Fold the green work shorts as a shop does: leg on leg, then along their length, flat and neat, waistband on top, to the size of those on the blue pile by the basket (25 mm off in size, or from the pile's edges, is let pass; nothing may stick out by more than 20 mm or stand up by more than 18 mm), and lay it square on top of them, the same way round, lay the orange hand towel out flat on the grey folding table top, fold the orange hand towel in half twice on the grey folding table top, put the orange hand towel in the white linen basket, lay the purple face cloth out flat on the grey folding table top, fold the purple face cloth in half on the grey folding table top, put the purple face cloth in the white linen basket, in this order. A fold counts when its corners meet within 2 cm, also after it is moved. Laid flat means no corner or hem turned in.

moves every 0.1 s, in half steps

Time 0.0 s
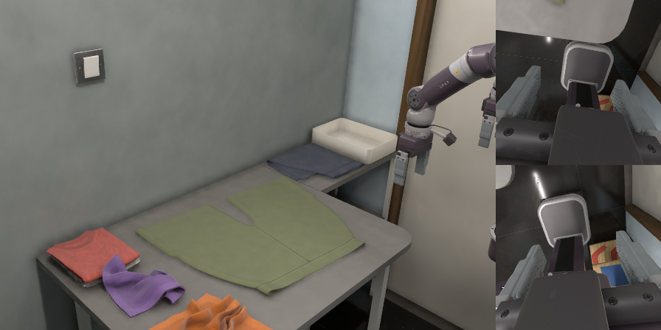C526 R688651608500600501575499566094e732561566 L619667574500600499575500566094e648569527

R501498498 L501498498
B501503501
B505511503
B511522505
B516533507
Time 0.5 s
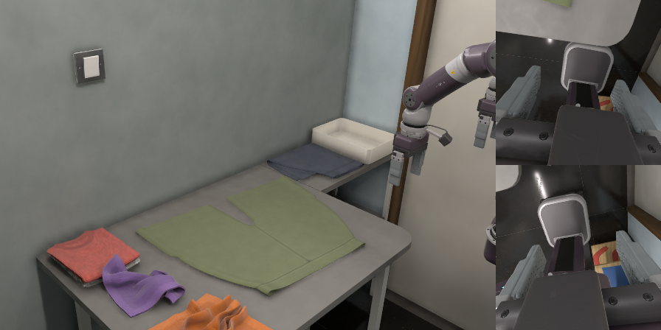C526 R681651606500600500574500567094e727561565 L613667571500600499574501567094e643569525

B520543510
B524551512
B526556513
B527558513
B528559513
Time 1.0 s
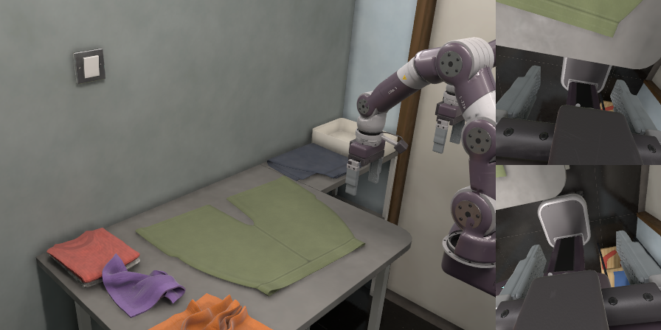C526 R646651595500600501571500570094e697561557 L580667558501600499571500570094e615569513

B527557513
B525553513
B522547511
B518539509
B514530507
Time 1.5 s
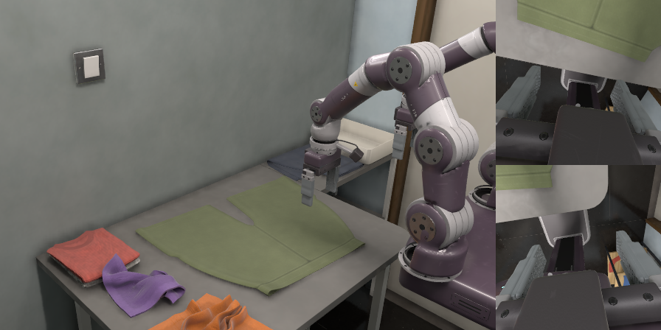C526 R615651584501600501568499573094e667561548 L551668544501600499568500573094e587569501

B509519505
B505508502
L506498502 B509504503
B521509507
B535516511
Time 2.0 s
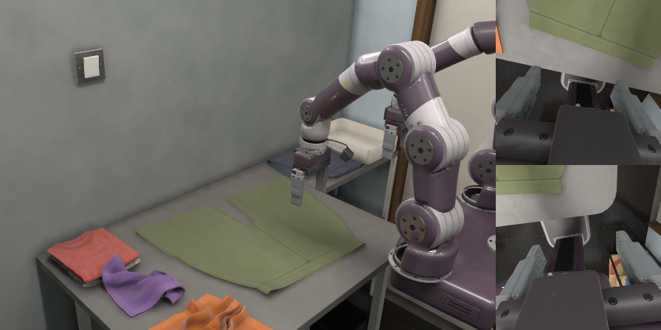C526 R608650584499600501567500574094e657561548 L544667543500600499567501574094e578569499

B545520515
B549522516
B546521515
B538518513
B526512509
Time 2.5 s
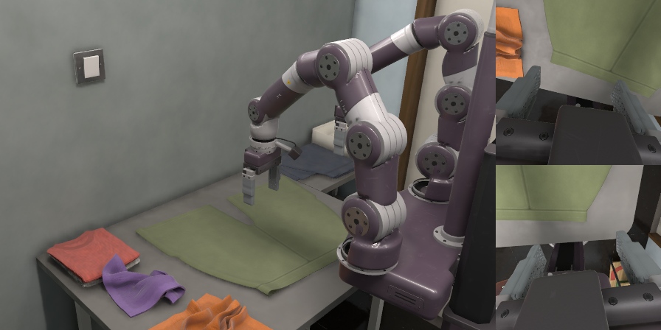C526 R576651590501600500563499578094e630561556 L514668546501600499563500578094e553569503

hold
hold
hold
hold
hold
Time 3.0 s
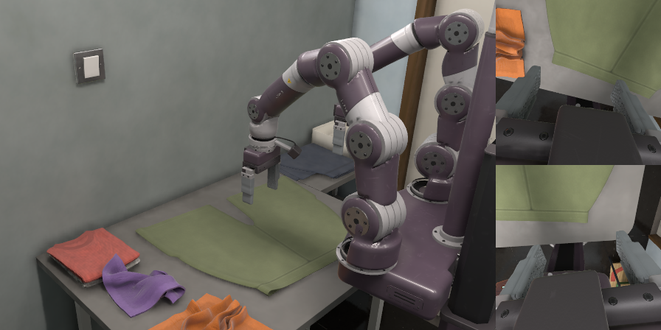C526 R576651590500600501563500578094e627561557 L514667545500600499563500578094e551569504

hold
hold
hold
hold
R500504513 L509500502
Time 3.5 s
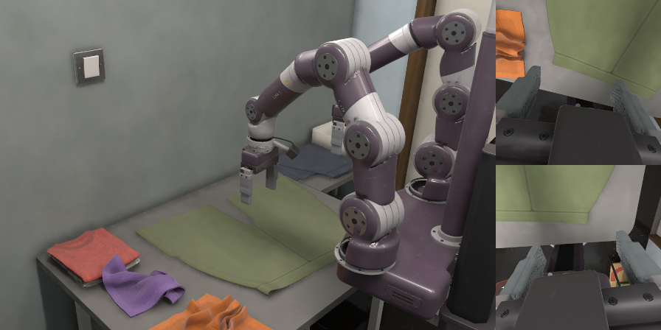C526 R575651591500600501563500578094e626561557 L514667546501600499562500578094e550569504

R495508530502502501496 L515504505500502500496
R492514549503504503500 L523508507
R492520562505504504496 L532512509500502500496
R491526572506504505500 L539516513500504500500
R489530577506504505497 L542518515500504500497
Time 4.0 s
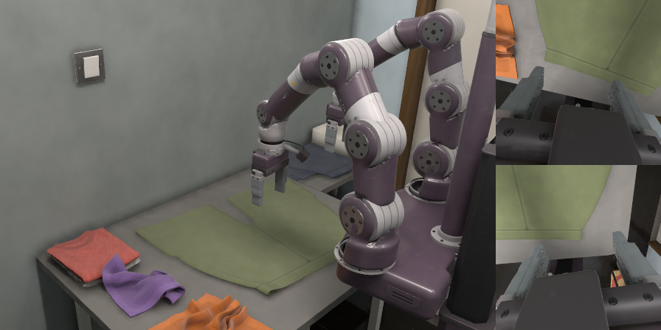C526 R573656606497600503565500576083e619562564 L522671548500600499564501576083e552569505

R486534580506504505500 L547520516500504497500
R485536579506504505496 L547522519500504497496
R484536573506506505500 L548524518500504500500
R484538571507506504497 L548526518500504500497
R482540569507504504500 L550526519500504497500
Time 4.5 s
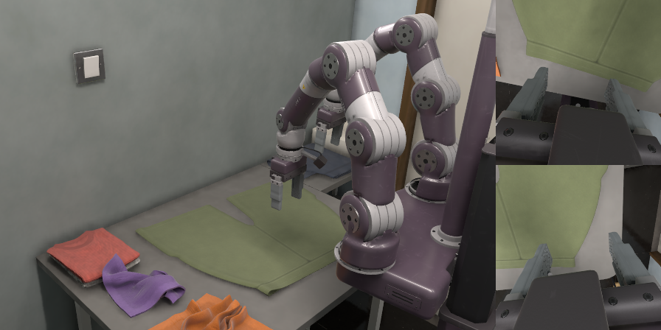C526 R568667627494600507569499573076e609568579 L534678554501600498567501574076e555571510

R481540568506504505496 L551528520500504497497
R479542567505504504500 L553530522501504498500
R479542564505504504497 L553530522501504498496
R476544558505504504500 L554530523500506497500
R476544556505506504496 L554532523500506497496
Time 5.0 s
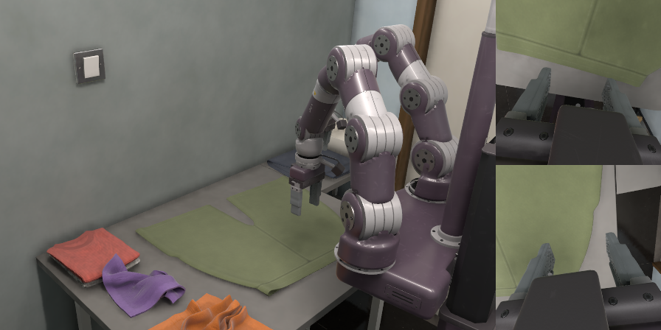C526 R562679644491599509571500570065e600577593 L548686560502600497571501571065e558575518

R474548554 L554536526500504497500
R473550553503504503497 L556538524500504497497
R473552553503504503500 L557540528500504497500
R474554552503506503496 L560542528500506497496
R474558549503506503500 L562544529500506497500
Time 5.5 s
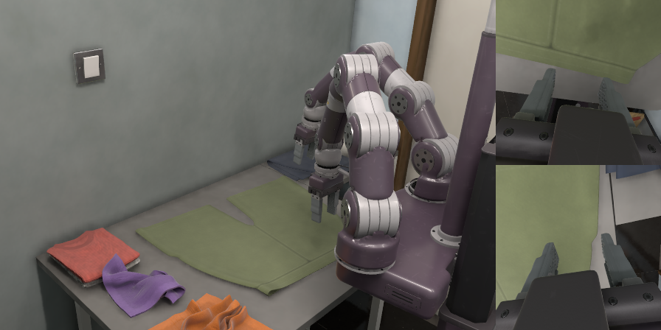C526 R555693659490599511574500567058e593592606 L563697568503600496574501568058e564582530

R474560546503504503496 L562546532500504497496
R472562545503504503500 L563550534500504497500
R471562543503504503500 L563552534500506497500
R473560537503504503500 L559548533500506497500
R475554532503502503496 L553544527501504496496
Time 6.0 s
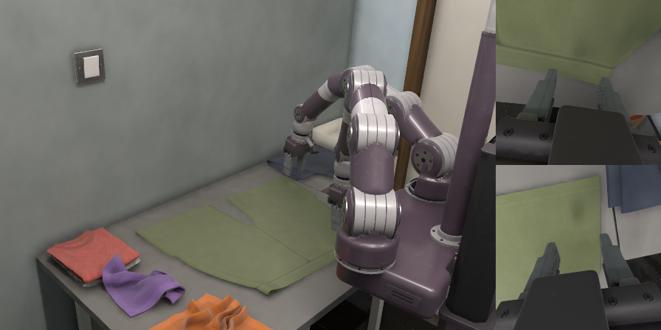C526 R548710670489599512577501564050e587611616 L579711578504600494577501564050e573594542

R480540523502502501500 L543534521501504496500
R484528515502502501500 L531524516
R489514506 L516512509
hold
hold
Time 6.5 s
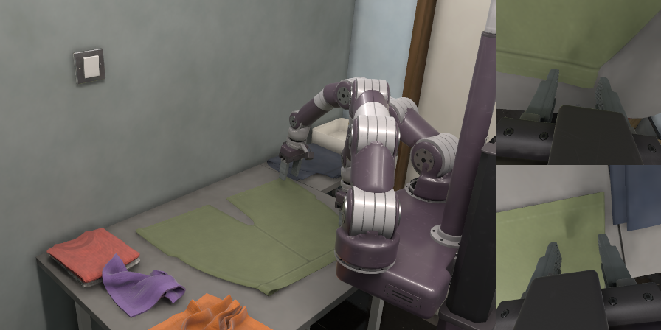C526 R545716674488599513577501563050e584620619 L585716581505600494577500563050e577600546

hold
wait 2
R500496497
R501494496 L500496497
hold
hold
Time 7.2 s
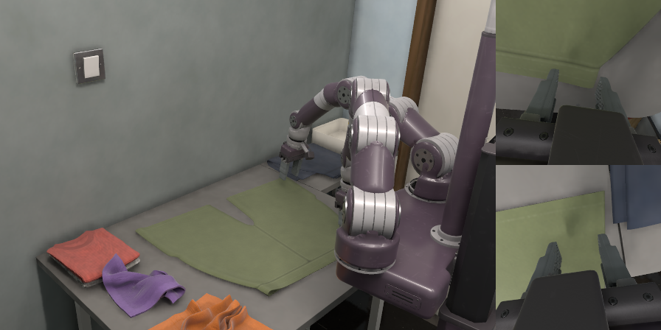C526 R545715673488598513577501563050e585619619 L584715581505600494577500563050e577600546

hold
R498506499 L500508497
R497516497 L500518494
R498520496 L500522494
R498518496 L498520496
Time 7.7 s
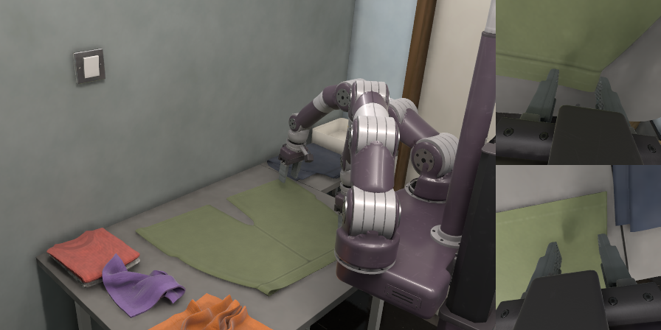C526 R545719673488598513577501563050e584622619 L584719580505600494578500563050e577602547

R497518497 L498520496
R497516497 L500518497500500500500
R500510497 L500512497
hold
hold
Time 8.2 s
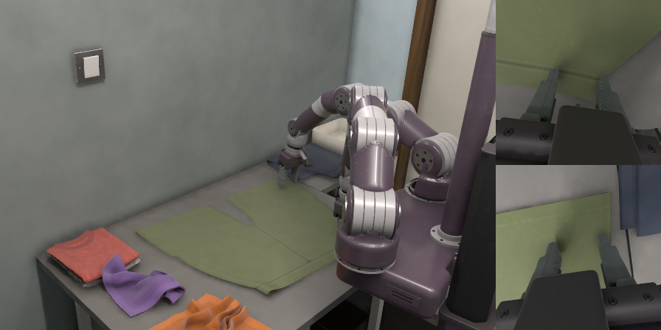C526 R544722673488598513577501563050e583625619 L584723580505600493578500563050e577605548

hold
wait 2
R500500497 L500500497
R500502497 L501502496
R500504497 L501504496
R498504499 L501504498
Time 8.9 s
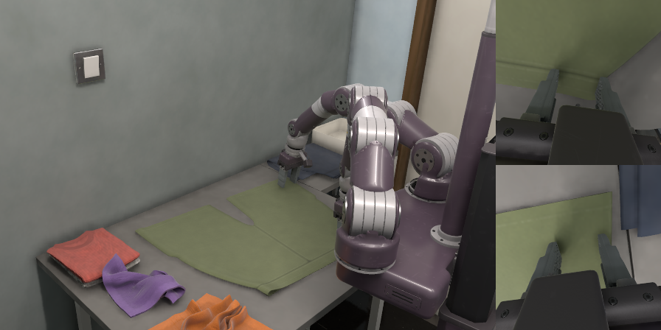C526 R544723673488598513577501563050e583626620 L584723580505600493578500563050e577606549

R500504500 L501504498
R501504498 L500504497
R500502497 L500506497
R500502497 L500504497
R498504499 L500504497
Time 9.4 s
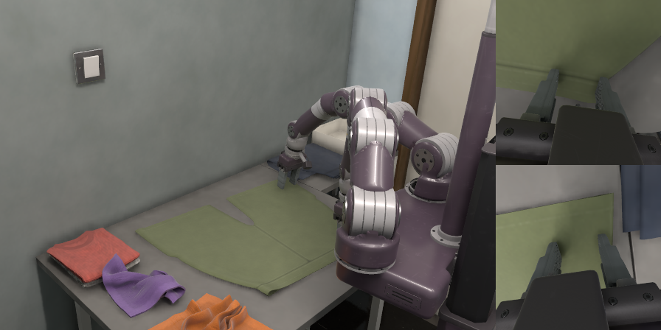C526 R544725673488598513577501563050e583627620 L584725580505600493578500563050e577607549

R498504499 L500504497
R500504497
hold
hold
L501500498
L501502498
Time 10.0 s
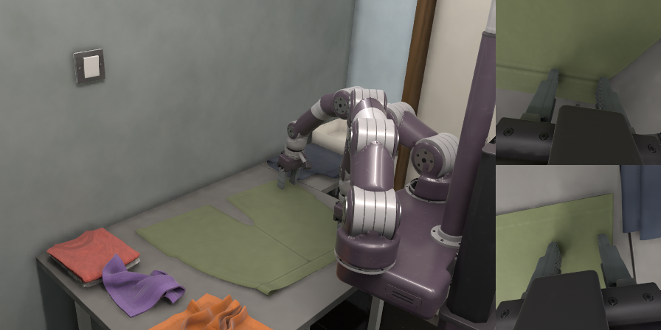C526 R544725674489598513577500563050e583628620 L584726580505600493578500563050e577608549

L501502498
L500504497
L500504497
L500504497
R500506497
hold
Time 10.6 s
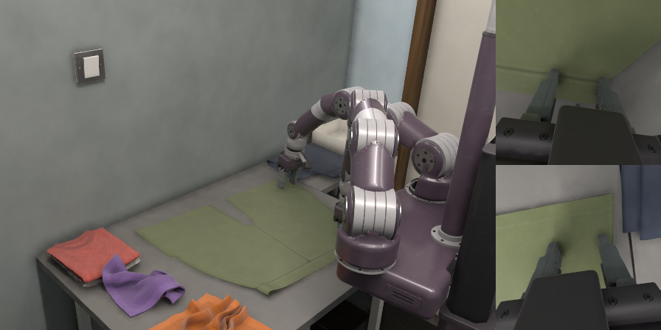C526 R544725674489598513577500563050e583628620 L584726580505600494578500563050e577608550

R500504497500500500494 L500504497500500500494
R498504496 L498504496
R497504495500500500490 L497504495500500497495
R495504493 L495504493
R495504493499500502496 L495504493500500500495
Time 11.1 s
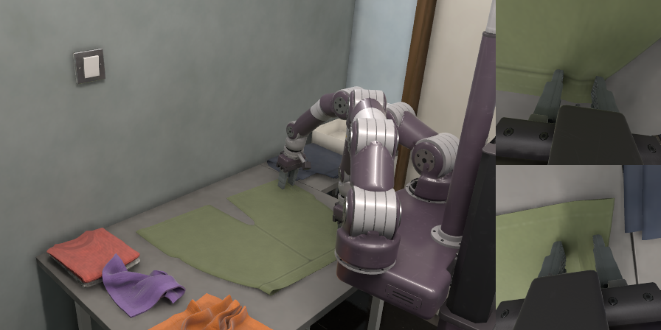C526 R543725673489598513577500563034e582628620 L584726579506600494578500563035e577608550

R495506493 L495504490
R497504495500500500494 L497504492500500500495
R495504493 L497504492
R495504493500500500496 L495504493498500499494
R495506493 L494504492
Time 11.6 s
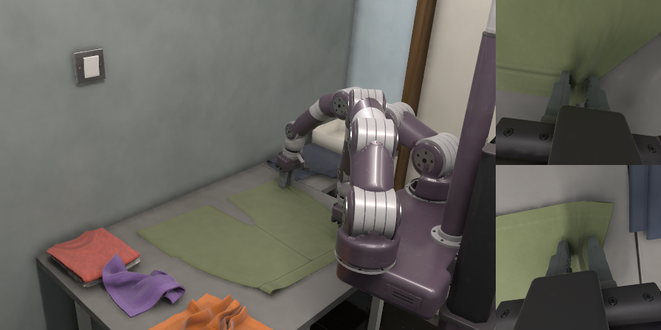C526 R542725672489598513577500563024e582628619 L583726579506600494577500563024e576607549

R495504493500500500494 L495504490500500500496
R497504492 L495504490
R497506492499500502495 L497504492498500499494
R495504493 L497504492
R495504493500500500495 L497504492499500502496
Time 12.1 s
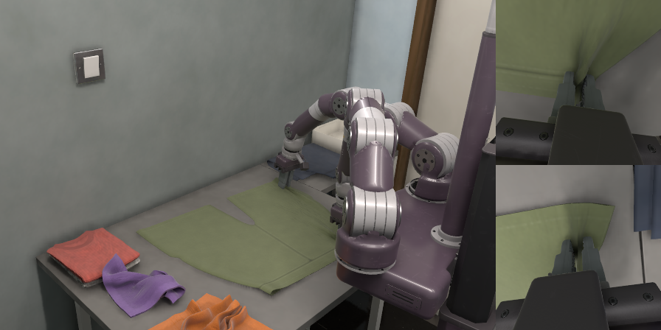C526 R541725672488598513577501563010e581628619 L581726578506600494577499563011e575607549

R495506493 L495504490
R495504493500500500497 L497504492498500499497
R495504493 L495504490
R495504493 L495504490
R497506492 L495504490
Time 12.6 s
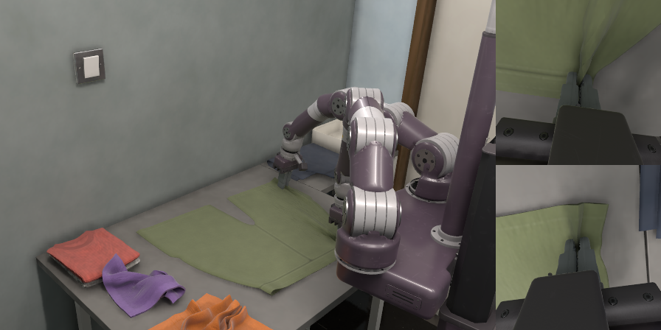C526 R540725671489598513577500564006e581628618 L580726577506600494578499563007e575607549

hold
R500504494
hold
hold
R500506497
L498506493
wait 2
R498496496 L498498493500500500500
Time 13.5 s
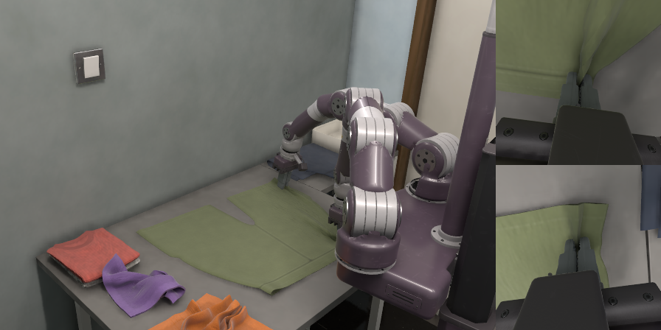C526 R540725670489599513577500564006e580628618 L580726577506600494577499563007e574607549

R498484496502500501500 L499492492
R497468495504500501500 L500482494501500498500
R495454493506500500500 L500474494503500497500
R494446489506500500500 L498468493505500497500
R491442489506502500500 L497468492505500497500
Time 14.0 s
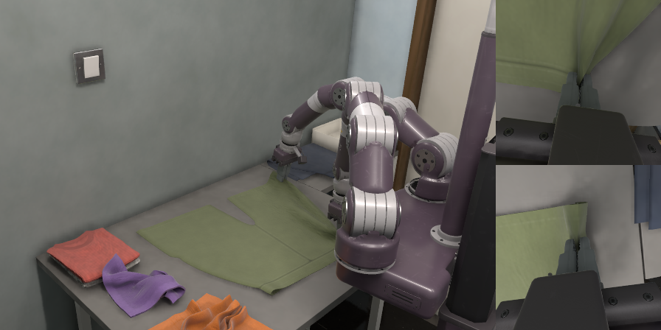C526 R538715669488598517577498563006e580620615 L579721576508600497577496563007e573602546

R491442489506500500500 L495468493505500497500
R486444488507500501500 L495470493505500497500
R483444486507500501500 L494472492
R482444482507500501500 L492474491504500498500
R480446480507500501500 L491476489505500497500
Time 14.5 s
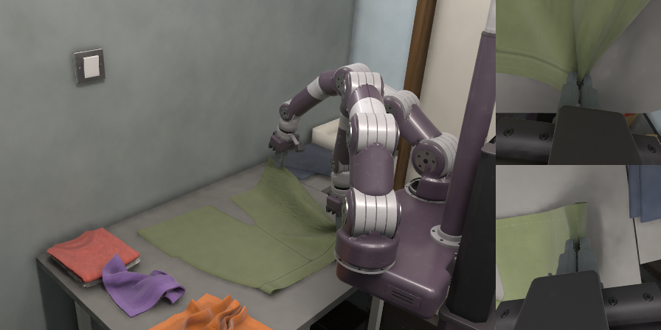C526 R534701666488597523577495563006e580608610 L578713574510599502577491563007e571595541

R479448479506500500500 L489478488505498497500
R477450480506500500500 L491478489507498498500
R476452479506500500500 L491480489507500498500
R476454476506500500500 L491480489
R473454474507498501500 L491480489503500497500
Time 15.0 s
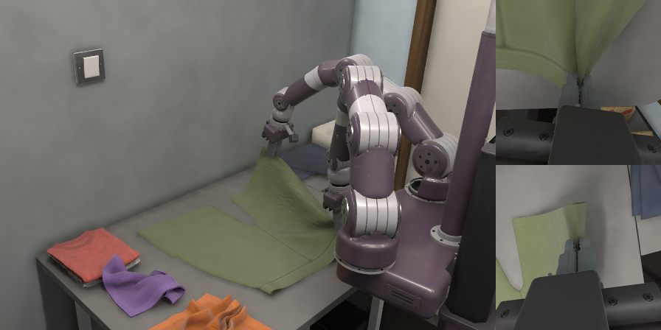C526 R528688660488595528577491563006e579600603 L575708572512599507577486563007e569590535

R471456472 L489482488504500498500
R470458471506500500500 L489482488504500498500
R468458473506500500500 L489482488505500497500
R467460471 L489484488
R467464471504500501500 L489488488504500498500
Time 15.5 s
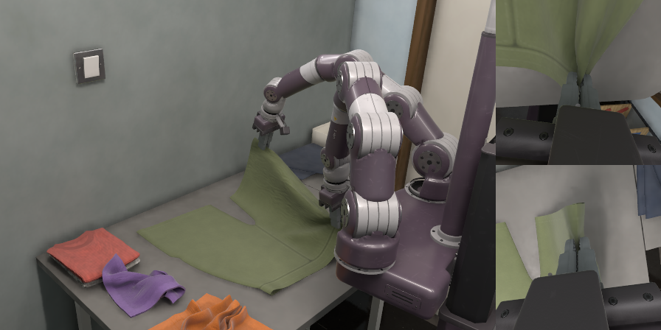C526 R519677653488594532577489563006e577595596 L572704569514598511576482562007e566586530

R471470472504500501500 L491488489
R477476478 L492490491501500498500
R483482483 L495494493501500498500
R492492491
R498496496 L500498497
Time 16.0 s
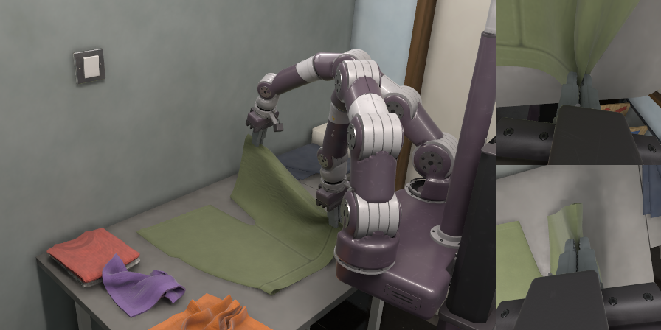C526 R515673649487593534577488563006e575594592 L570702568515598513576480562007e565585527

R501498498502500501500
hold
hold
hold
hold
